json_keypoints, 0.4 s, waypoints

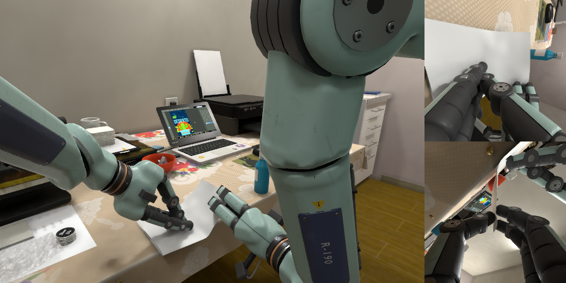R 543 -100 64, 92 -38 1, 27 68 68, 0, tips 0 -11 176, 15 9 177, -15 9 177. L 610 -37 45, -12 -76 -64, -11 -63 77, 0, tips 0 -24 175, 15 -24 191, -15 -25 191. Camera 238 325 362, 60 -75 -29, -78 -63 1
{"right": {"points": [431.8, -54.4, 61.9, 540.1, -106.8, 56.8, 545.4, -93.3, 70.5], "thumb": [0.0, -10.9, 175.5], "index": [15.2, 9.0, 177.2], "middle": [-15.2, 8.8, 177.0]}, "left": {"points": [624.8, 53.7, 122.5, 608.8, -43.4, 53.1, 610.9, -30.7, 37.7], "thumb": [0.0, -24.2, 175.0], "index": [15.2, -24.5, 191.2], "middle": [-15.2, -24.9, 191.1]}}

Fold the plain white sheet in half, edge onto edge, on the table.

{"right": {"points": [433.8, -41.8, 72.9, 545.6, -86.3, 77.6, 550.7, -68.2, 84.5], "thumb": [0.0, -10.9, 175.2], "index": [15.2, 9.2, 177.0], "middle": [-15.2, 8.4, 176.9]}, "left": {"points": [624.8, 53.6, 120.8, 608.6, -43.4, 51.3, 610.7, -30.8, 36.0], "thumb": [0.0, -41.9, 163.2], "index": [15.2, -1.5, 186.0], "middle": [-15.2, -3.6, 187.0]}}
